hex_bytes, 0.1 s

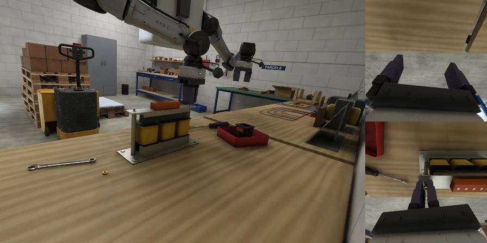R 34 94 628, 0 100 0, -56 0 -83, 9. L 362 24 1137, 0 100 0, -81 0 -58, 94. Base. Camera 252, 3 27 96, 100 -10 0

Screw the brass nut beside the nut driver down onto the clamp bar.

802802818800800800FFF800800800800800800000800800800
